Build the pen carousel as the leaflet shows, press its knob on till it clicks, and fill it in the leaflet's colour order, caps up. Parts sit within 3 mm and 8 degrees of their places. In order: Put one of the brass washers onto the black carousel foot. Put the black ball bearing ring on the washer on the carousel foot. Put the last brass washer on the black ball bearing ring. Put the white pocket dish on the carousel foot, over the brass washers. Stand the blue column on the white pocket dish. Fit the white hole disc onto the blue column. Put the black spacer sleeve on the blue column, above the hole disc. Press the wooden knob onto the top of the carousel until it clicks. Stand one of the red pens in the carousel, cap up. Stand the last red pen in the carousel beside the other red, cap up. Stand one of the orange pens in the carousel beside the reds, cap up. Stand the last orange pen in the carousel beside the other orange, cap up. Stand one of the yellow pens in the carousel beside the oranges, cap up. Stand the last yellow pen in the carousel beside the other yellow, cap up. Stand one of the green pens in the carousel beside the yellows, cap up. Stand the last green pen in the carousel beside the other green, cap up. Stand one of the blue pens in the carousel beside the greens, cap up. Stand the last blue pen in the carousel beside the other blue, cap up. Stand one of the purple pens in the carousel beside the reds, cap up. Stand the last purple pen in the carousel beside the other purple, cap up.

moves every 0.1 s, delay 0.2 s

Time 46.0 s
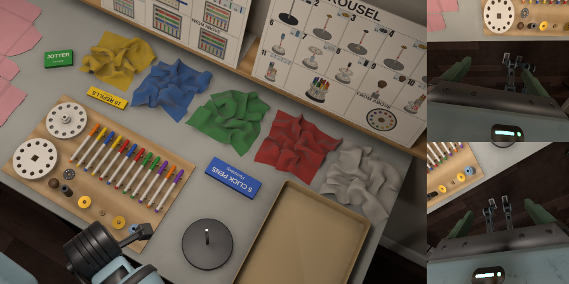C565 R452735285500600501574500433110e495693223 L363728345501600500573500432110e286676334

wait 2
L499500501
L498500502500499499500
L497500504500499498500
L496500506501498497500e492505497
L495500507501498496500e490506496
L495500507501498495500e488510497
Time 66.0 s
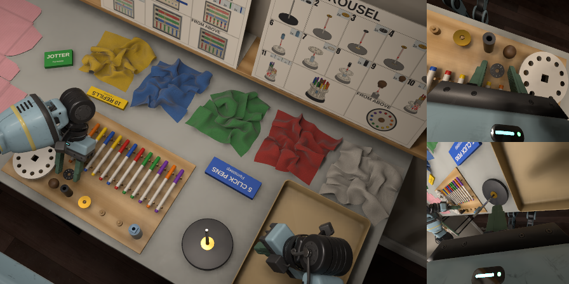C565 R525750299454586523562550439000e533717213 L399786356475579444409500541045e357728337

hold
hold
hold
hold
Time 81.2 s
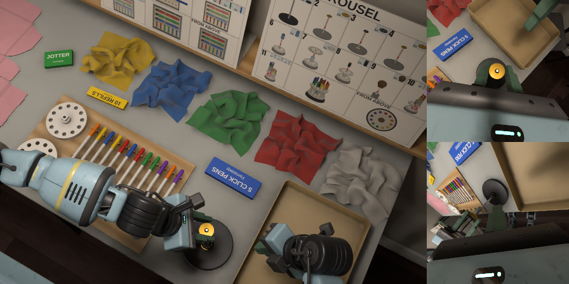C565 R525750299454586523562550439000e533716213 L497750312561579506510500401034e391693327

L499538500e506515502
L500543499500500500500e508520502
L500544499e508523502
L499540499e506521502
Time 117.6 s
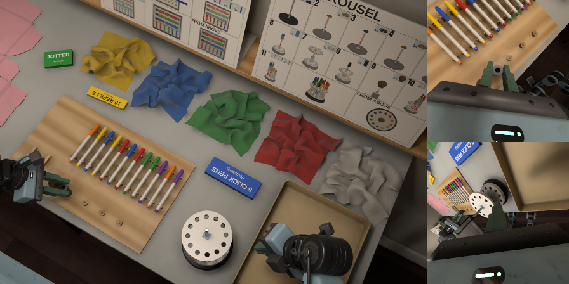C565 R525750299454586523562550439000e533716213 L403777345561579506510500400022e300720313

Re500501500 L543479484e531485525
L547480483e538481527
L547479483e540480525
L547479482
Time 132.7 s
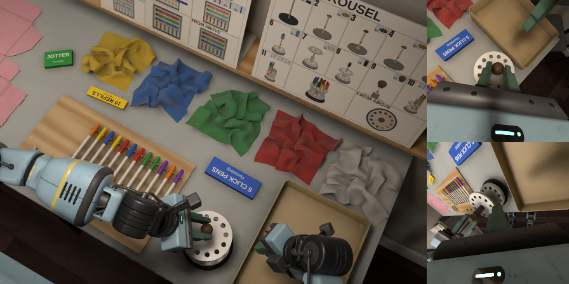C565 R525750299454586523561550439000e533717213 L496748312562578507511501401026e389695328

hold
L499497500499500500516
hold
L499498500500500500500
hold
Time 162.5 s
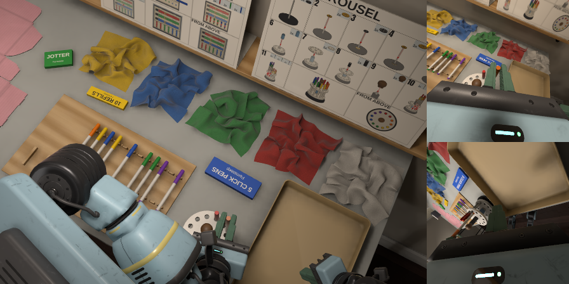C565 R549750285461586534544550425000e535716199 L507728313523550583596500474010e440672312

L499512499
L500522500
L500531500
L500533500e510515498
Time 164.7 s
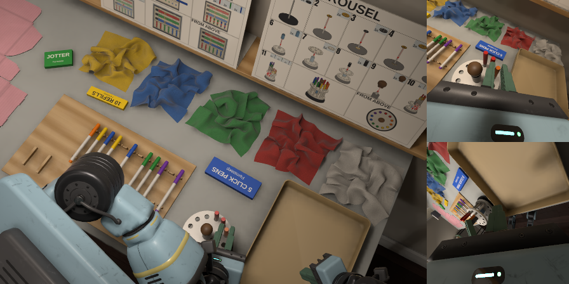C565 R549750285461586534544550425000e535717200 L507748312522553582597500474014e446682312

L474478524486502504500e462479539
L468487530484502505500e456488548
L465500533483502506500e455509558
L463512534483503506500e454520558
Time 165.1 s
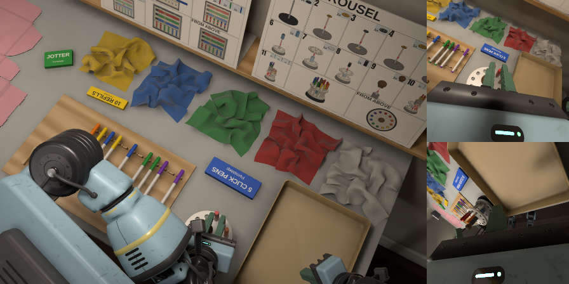C565 R549750285461586534544550425000e535717200 L500738317522563574596500472014e435674323

L462518536483503506500e451521550
L462518535483502506500e448520542
L462520534483502507500e448522535
L462519534483502507500e447522529
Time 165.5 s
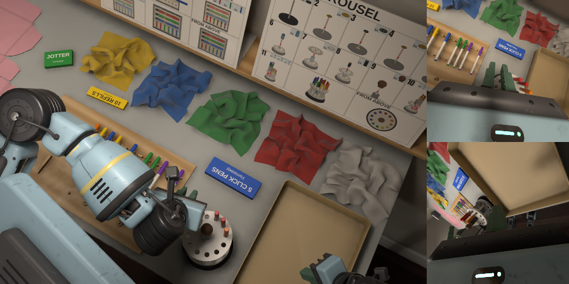C565 R549750285461586534544550425000e535716199 L484741332519582555595500467014e414679347

L462519535483502507500e448525524
L463518535484503507500e451524518
L463518535484503507500
L462518534484502507500
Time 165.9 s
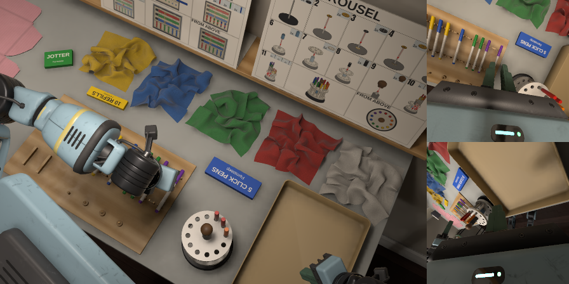C565 R549750285461586534544550425000e535716199 L467750347512594531593500464014e391689360

L462518534484502508500
L463518535484503508500
L462518535484503508500e478514501
L462518534484503508500
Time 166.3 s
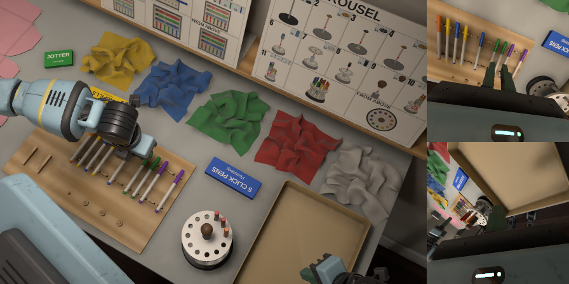C565 R549750285461586534544550425000e535716199 L450758362503600507592500460014e373700365

L463517534484503509500
L462518535484503509500
L463519535484503509500
L465520533485503509500
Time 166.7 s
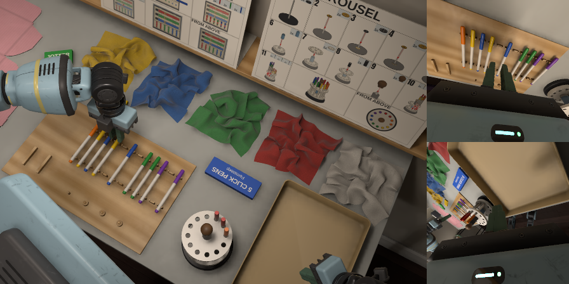C565 R549750285461586534544550425000e535717199 L434765377491598482590500456014e365706365

L473523525487502508500e519510504
L481525517489502506500e521510502
L491516508494502504500
hold
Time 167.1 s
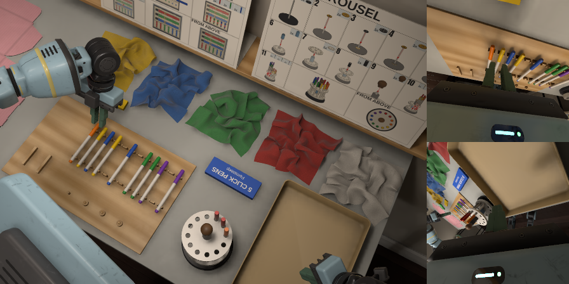C565 R549750285461586534544550425000e535717200 L419775390479589460588500453014e370712366

L500500500
hold
hold
hold
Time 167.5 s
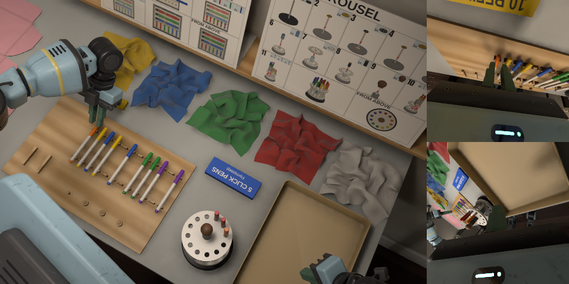C565 R549750285461586534544550425000e535717200 L416779392476586456587500451014e374714367

L500505501
L500509502
L500512502
L500512501
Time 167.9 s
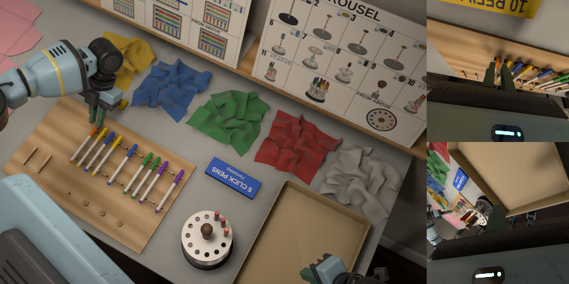C565 R549750285461586534544550425000e535717200 L416780393475587456587500451014e374714367

L500511500
L501509500
hold
L500502500
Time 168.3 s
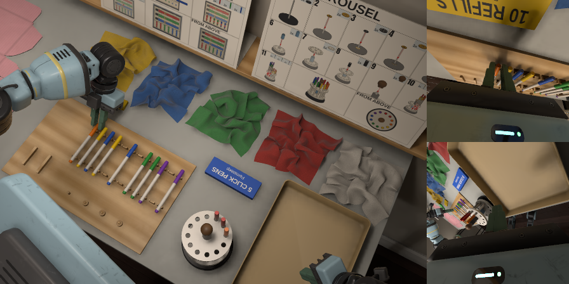C565 R549750285461586534544550425000e535717200 L416785393475587456587500451014e376716367

hold
L500500500500500500486
hold
hold
hold
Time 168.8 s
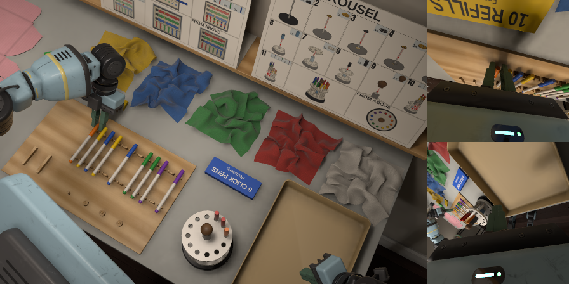C565 R549750285461586534544550425000e535717200 L416786393475587456587500451010e376717367

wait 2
L500494500
L501487498501500499500
L508479491504501498500
L516474483507501496500
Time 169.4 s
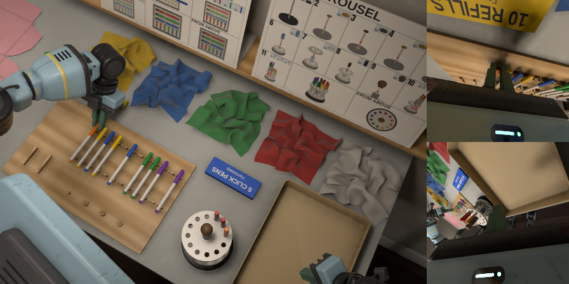C565 R549750285461586534544550425000e535717200 L416785393475587456587500451010e376716367

L524470477510501494500e485482497
L528470473511501493500e487483497
L531470470512501492500e491484497
L530471470512501492500
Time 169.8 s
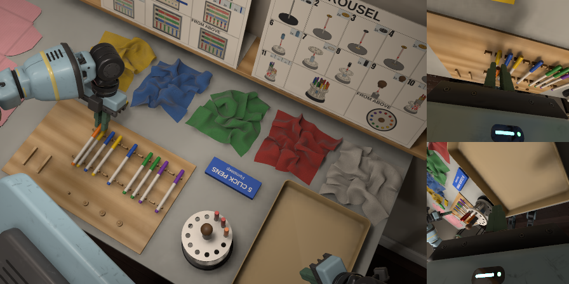C565 R549750285461586534544550425000e535716200 L423774387480592466587500450010e369711366

L530470471512501492500
L530470471512501492500
L531470470512502492500
L531470470512502492500e514481497
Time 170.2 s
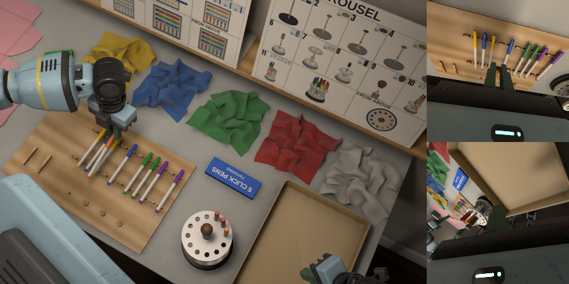C565 R549750285461586534544550425000e535717200 L436761374490598484586500449010e367704365

L530470470512501492500e516476495
L530470471512501492500e519479495
L531471471512501492500e524486496
L531471471512502492500e527486495
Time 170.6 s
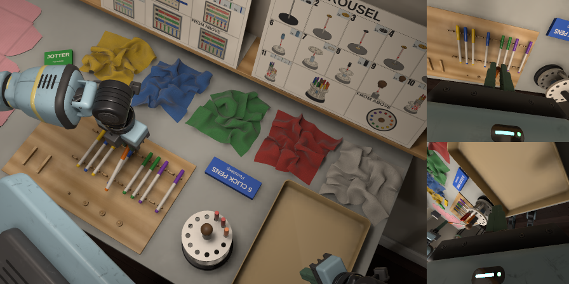C565 R549750285461586534544550425000e535716200 L450748361502600503585500447010e372696364

L531470470512502492500e528480491
L531469470512501492500e530481490
L530469470512501491500e533485489
L531470471512502491500
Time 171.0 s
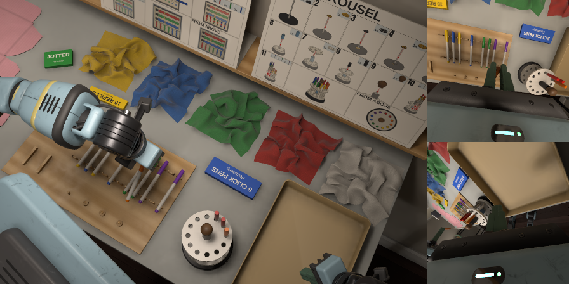C565 R549750285461586534544550425000e535717200 L463735348513597521584500445010e384688361

L530471471512502492500
L531470470512502492500
L531470470512501491500e530476474
L531472470512501491500e529475470
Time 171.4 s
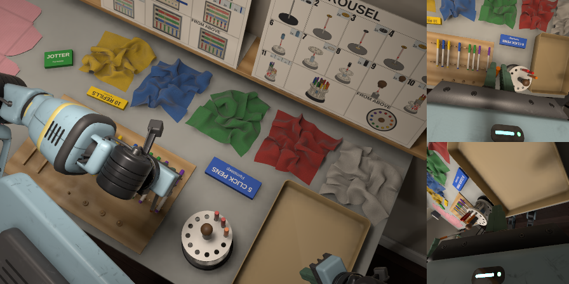C565 R549750285461586534544550425000e535716200 L477721335525589538583500444010e398680355

L532477469512502491500e530479469
L534484467512502491500e532484468
L534494467511502491500e533490467
L531505469511502491500e532496469
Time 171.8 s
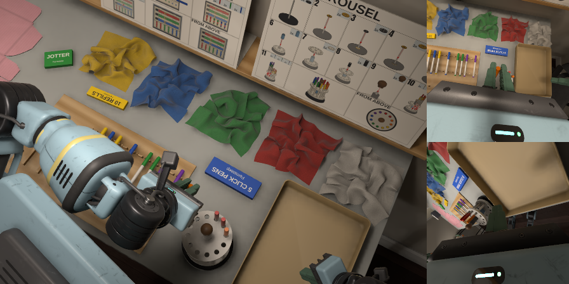C565 R549750285461586534544550425000e535716200 L490709322537577553582501442010e412670342

L524519476510502492500e528502476
L516530484508501493500
L508537492507501494500
L503538496506501496500
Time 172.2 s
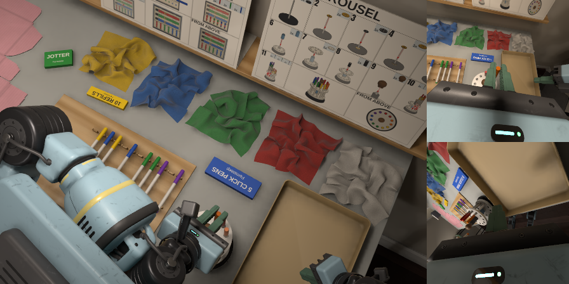C565 R549750285461586534544550425000e535716200 L503711309547562563580500441010e425668329

L501529498504501497500
L501517499502501498500e506505497
L500508499
hold
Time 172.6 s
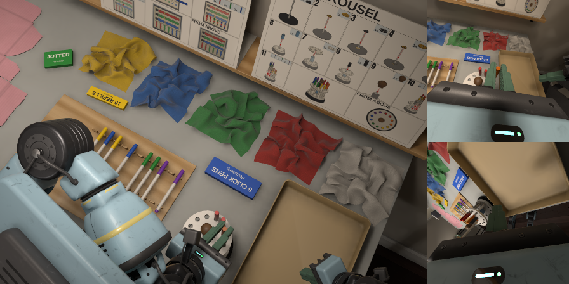C565 R549750285461586534544550425000e535716200 L506726307551552568580500440010e433674326

L500500500
hold
hold
hold
hold
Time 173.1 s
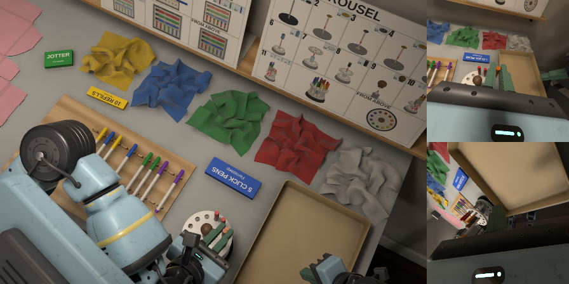C565 R549750285461586534544550425000e535716200 L506728306552552568580500439010e434674326

L500502500501500498500
L500504500501500497500
L500508500501500498500
L500512500
L500522500
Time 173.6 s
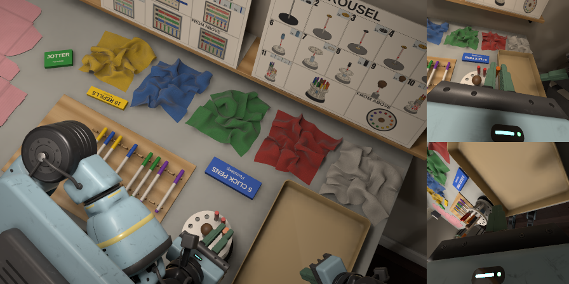C565 R549750285461586534544550425000e535716200 L506729306553550569580498439010e434674326

L500530500e511514498
L500533500e511515498
L500530500e510514498
L500522500
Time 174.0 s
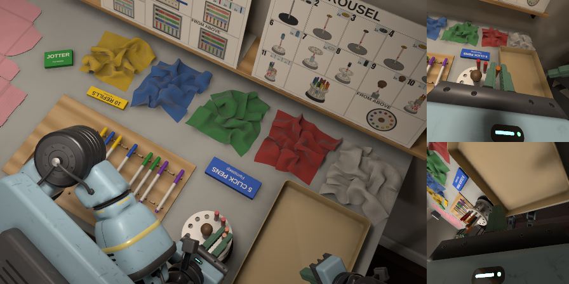C565 R549750285461586534544550425000e535716200 L506740306553549569580499440010e437679325

L500513500
L500506500
hold
hold
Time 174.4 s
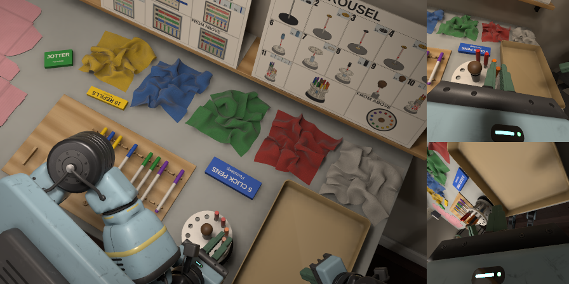C565 R549750285461586534544550425000e535716200 L506748306553549569580499440010e441684325

hold
L500502500
L500504500500500500510
L500503500500500500504
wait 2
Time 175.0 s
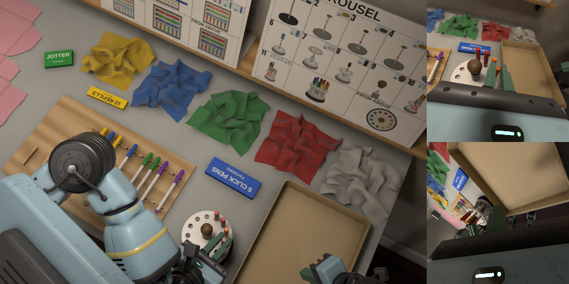C565 R549750285461586534544550425000e535717200 L506749306553549569580499440017e441685325

hold
hold
hold
L499493499
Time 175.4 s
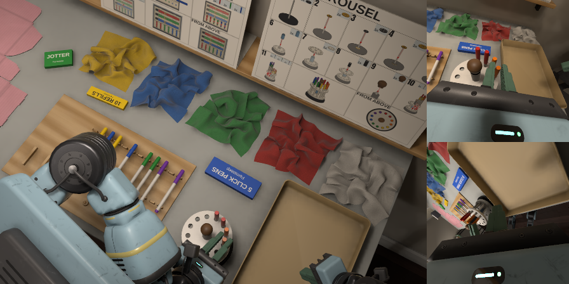C565 R549750285461586534544550425000e535717200 L506749306553549569580499440014e441685325

L496484499499500501500
L490475506496499503500
L484472515492499506500e471482523
L477478524488499509500e462485532
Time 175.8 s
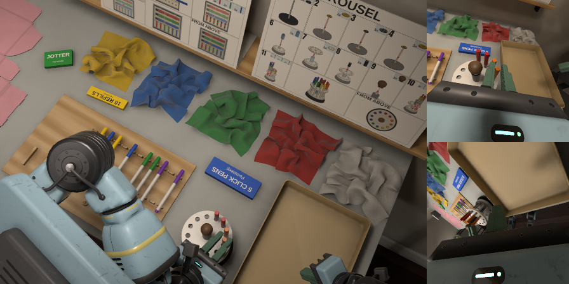C565 R549750285461586534544550425000e535717200 L506746306553550569580499440014e440683325

L472489530485498511500e457495539
L469503535484498512500e456506541
L467515537483498513500e456514540
L466521537483498513500e456519537
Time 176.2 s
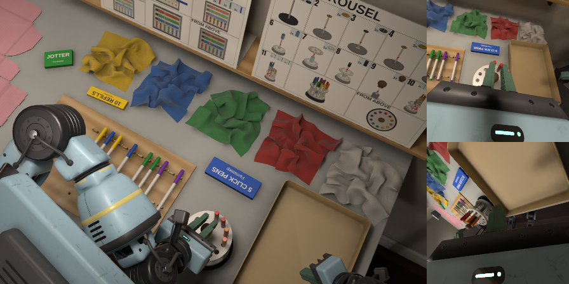C565 R549750285461586534544550425000e535717200 L496737315545567560581498441014e425678338

L466522537484498512500e456521532
L466521537484498512500e456521527
L467521537483498512500
L467521537483498512500
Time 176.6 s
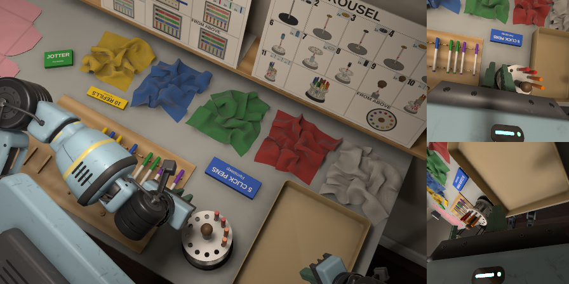C565 R549750285461586534544550425000e535717199 L481745331530586541583499444014e405685355

L466521537484498512500
L466520537484498512500
L466520536483498511500e472517507
L467521536483498511500
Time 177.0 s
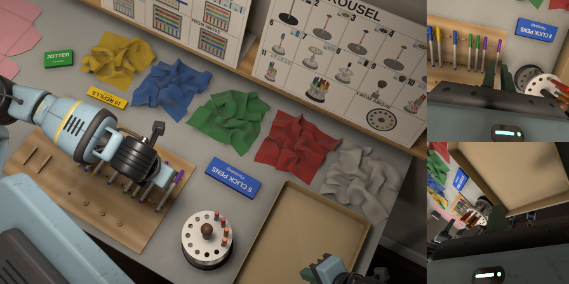C565 R549750285461586534544550425000e535717199 L467754347513598518584499446014e388696363

L467521537483498512500
L467521537483498512500
L467520537483499511500
L467520536483499511500e501513501
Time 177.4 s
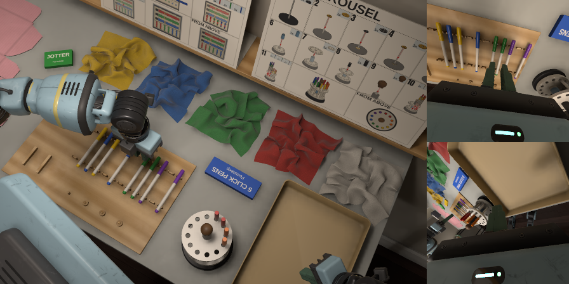C565 R549750285461586534544550425000e535716199 L452763363496600492586499449014e378704366

L468522534484498511500e510512502
L476524526486499509500
L484525518488499507500
L492516509494500505500
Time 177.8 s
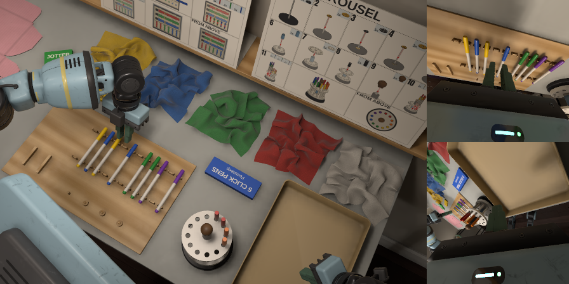C565 R549750285461586534544550425000e535717200 L437772379482592466587499451014e378710367

L498505502499500502500
L500500500
hold
L500500500500500500500
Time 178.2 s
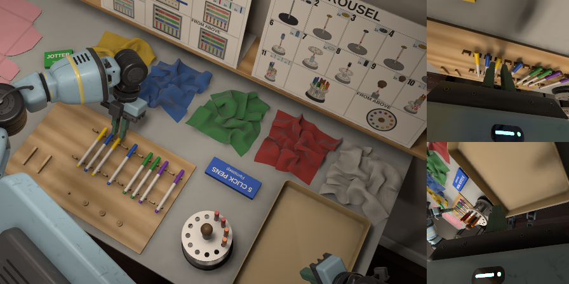C565 R549750285461586534544550425000e535717200 L433779384476586456587500451014e384715367

hold
L500500500
hold
L500501500
L501507499500501500500
L501512499
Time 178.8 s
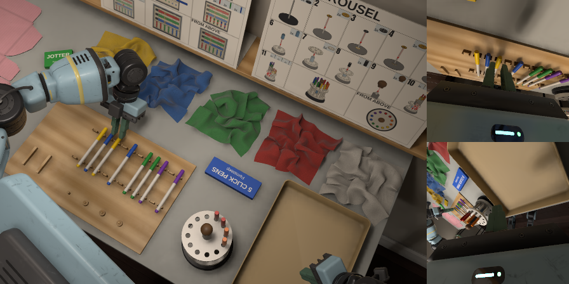C565 R549750285461586534544550425000e535716200 L433779384476587456587500451014e384715367

L501512500
L501509500
L501508500
L500507500
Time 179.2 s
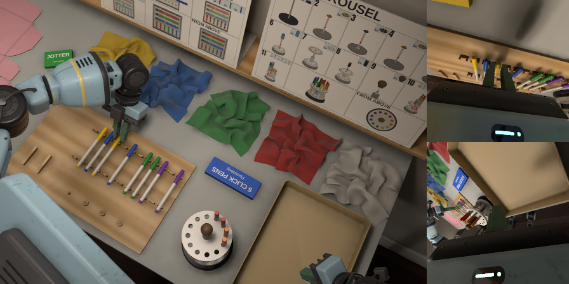C565 R549750285461586534544550425000e535717200 L433783384475587456587500451014e384717367

hold
hold
L500500500500500500486
hold
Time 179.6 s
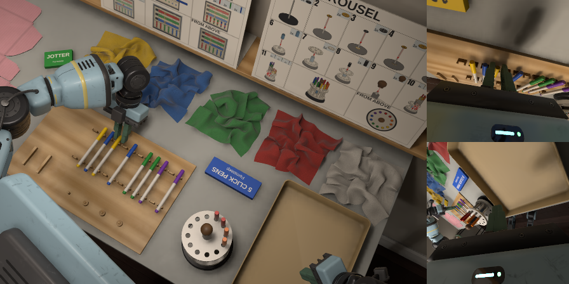C565 R549750285461586534544550425000e535717200 L433786384475587457587500451014e385718367

hold
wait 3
L501494499
L502486498501501499500
L508478489505502497500
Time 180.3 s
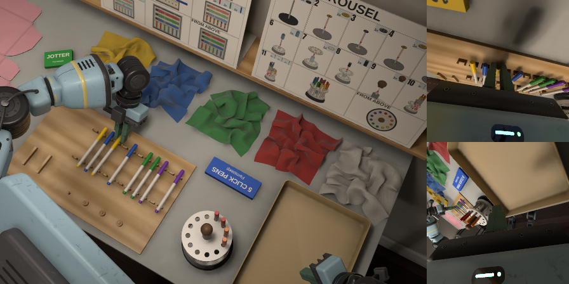C565 R549750285461586534544550425000e535717200 L433786384475587457587500451010e385718367

L514474479510502494500e482479500
L520472470513503492500
L523472465515504490500
L525472463516504489500
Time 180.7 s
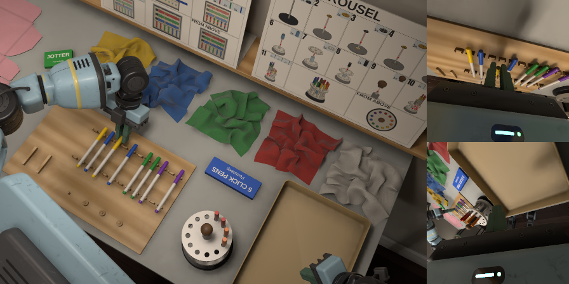C565 R549750285461586534544550425000e535716200 L437777379478591464586500449010e380712367

L525472464515504489500
L526472463515504489500e505480496
L526472463515504489500
L525471463515504489500
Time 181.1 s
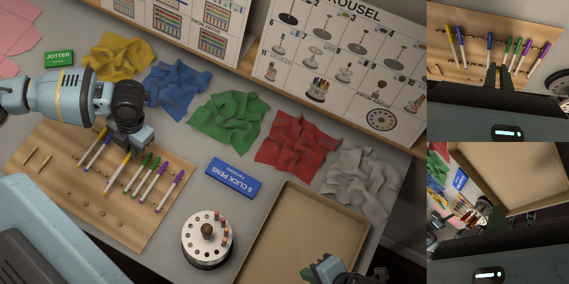C565 R549750285461586534544550425000e535716200 L447765363491599488583500444010e376705366

L526470463514504488500
L526472463514505488500
L526472463515505488500e524474490
L526472463514504487500e527473487
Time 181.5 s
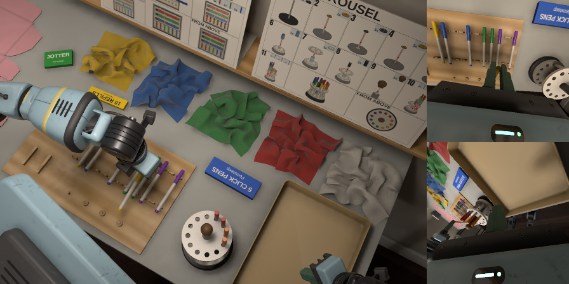C565 R549750285461586534544550425000e535717200 L459752347508599511579500439010e381696364

L526471463514504487500e530479487
L526472463514505487500e535485485
L526472463514505487500e535481481
L526474462513504486500e538484478
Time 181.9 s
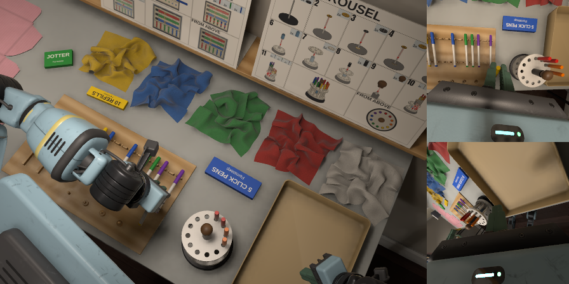C565 R549750285461586534544550425000e535716200 L470740331527591531575500434010e393686359

L527477461513504486500e541489476
L528484460513504486500
L530490460513505486500
L532497465512505487500
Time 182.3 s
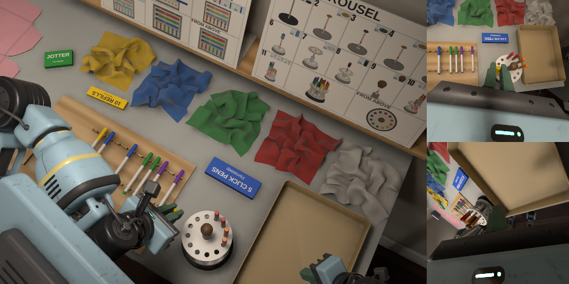C565 R549750285461586534544550425000e535717200 L482728314546576546571500429010e410679349

L533502476510504488500e533498470
L530505494507503491500e520503483
L524506508504502495500e508506497
L514505510502501498500
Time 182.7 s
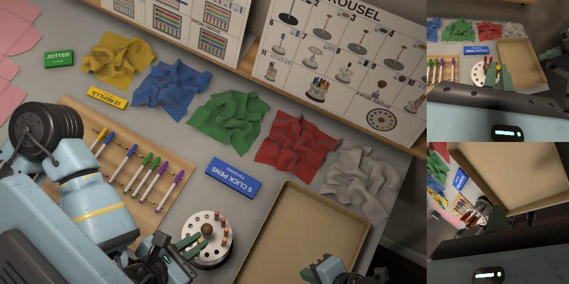C565 R549750285461586534544550425000e535716200 L496726300562556555567500425010e427676335

hold
hold
hold
hold
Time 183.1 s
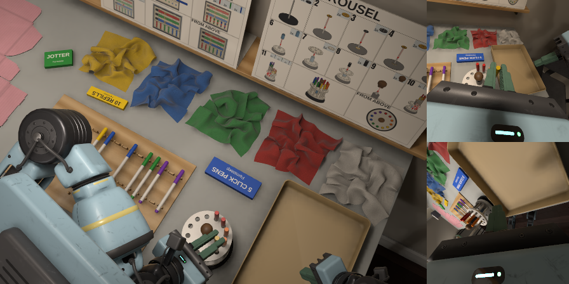C565 R549750285461586534544550425000e535716200 L502728302565550557565500424010e430678334

hold
hold
L501502500499500500500
L501505500
L500508500
